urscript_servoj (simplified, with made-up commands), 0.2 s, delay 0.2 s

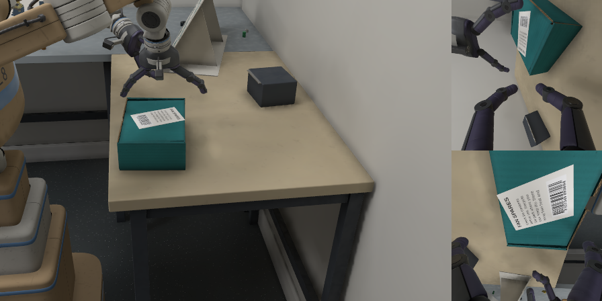R joints 116 -3 -100 66 -71 25 -9, 465 9 109, 9 27 -96, -99 11 -6, 126, tips 0 -98 129, 0 98 132. L joints 109 63 -118 127 -9 -7 89, 454 141 128, 51 -75 -42, -23 35 -91, 30, tips 0 24 146, 0 -23 147. Torso joints 372. Base. Camera 408 -1116 636, 16 84 -52, 99 -16 5
right: servoj([2.0273, -0.0521, -1.7486, 1.1549, -1.2392, 0.4332, -0.1603])
right: rq_move(0)
right: set_thumb([0.000, -0.098, 0.129])
right: set_index([0.000, 0.098, 0.132])
left: servoj([1.9055, 1.1000, -2.0560, 2.2128, -0.1590, -0.1188, 1.5609])
left: rq_move(194)
left: set_thumb([0.000, 0.024, 0.146])
left: set_index([0.000, -0.023, 0.147])
set_torso([0.372])
set_base([0.000, 0.000, 0.0000])

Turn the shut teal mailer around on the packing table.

right: servoj([2.0375, -0.0603, -1.7779, 1.2007, -1.2068, 0.4858, -0.1034])
right: set_index([0.000, 0.099, 0.131])
left: servoj([1.9029, 1.0986, -2.0571, 2.2115, -0.1570, -0.1197, 1.5592])
left: set_index([0.000, -0.024, 0.147])
set_base([0.000, 0.000, -0.0003])
